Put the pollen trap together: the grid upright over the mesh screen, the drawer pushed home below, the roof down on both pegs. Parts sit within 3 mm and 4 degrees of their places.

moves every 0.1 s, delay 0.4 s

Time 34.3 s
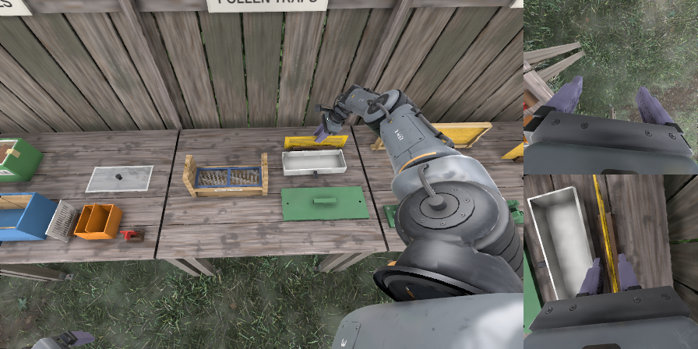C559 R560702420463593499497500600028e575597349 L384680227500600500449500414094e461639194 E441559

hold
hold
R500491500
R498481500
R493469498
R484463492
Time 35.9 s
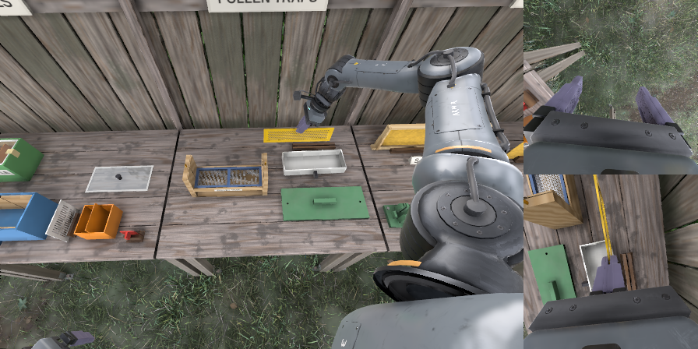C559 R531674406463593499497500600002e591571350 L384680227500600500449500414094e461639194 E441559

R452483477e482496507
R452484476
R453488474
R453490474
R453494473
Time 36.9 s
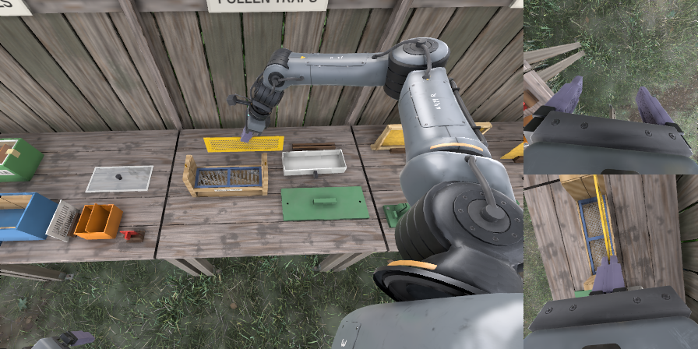C559 R479658380463593499497500600002e569571356 L384680227500600500449500414094e461639194 E441559

R496501498
R499501499
hold
hold
R500507500
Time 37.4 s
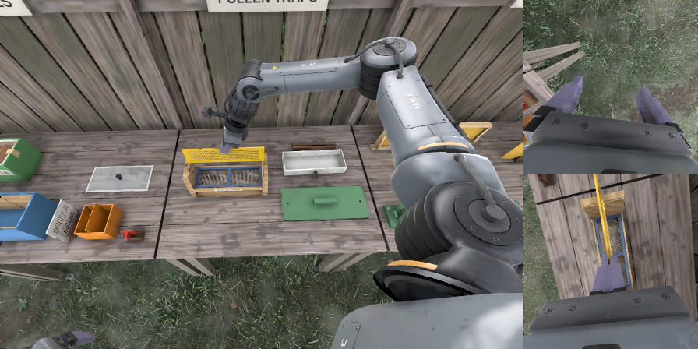C559 R466660371463593499497500600002e561572356 L384680227500600500449500414094e461639194 E441559

R500513499
R499513499
R500511500
R500510501
R500510500
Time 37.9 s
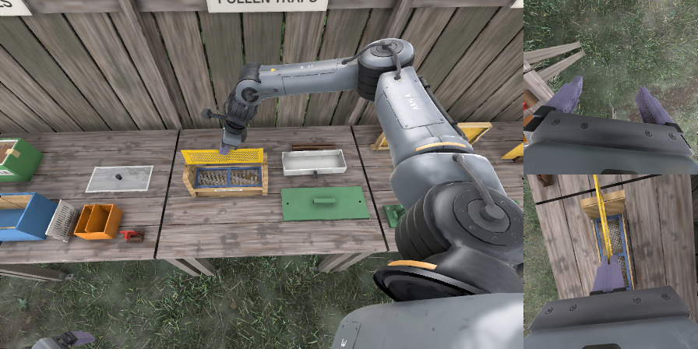C559 R466663371463593499497500600002e560573356 L384680227500600500449500414094e461639194 E441559

R500516500
R501525500
R500531500
R500532500
R500526500
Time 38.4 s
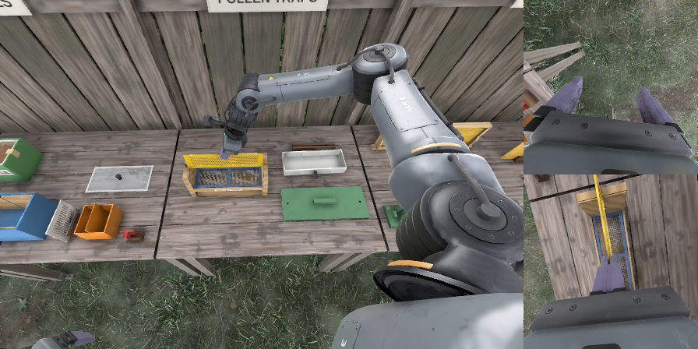C559 R466670371463593499497500600002e559575356 L384680227500600500449500414094e461639194 E441559

R500518500
R500511500
R500507500
R500503500
hold
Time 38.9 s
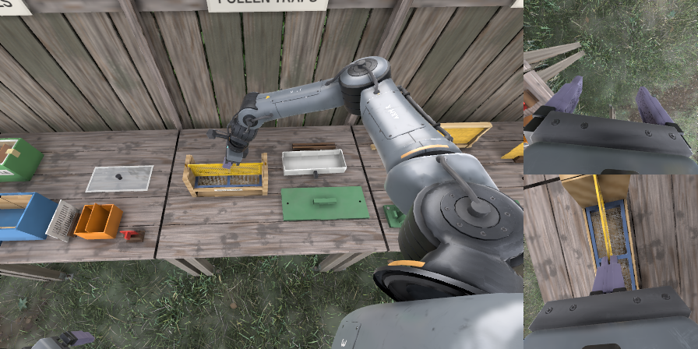C559 R466684371462593499497500600002e554582355 L384680227500600500449500414094e461639194 E441559

hold
R500501500500500500520
hold
hold
hold
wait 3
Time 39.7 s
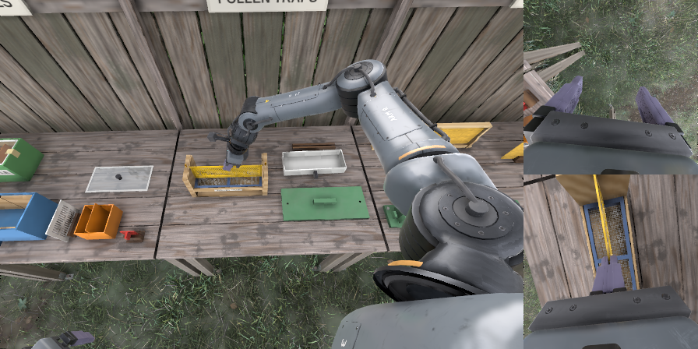C559 R466686371462593499497500600002e554582355 L384680227500600500449500414094e461639194 E441559

hold
hold
hold
R504492500
R508483501500501500500
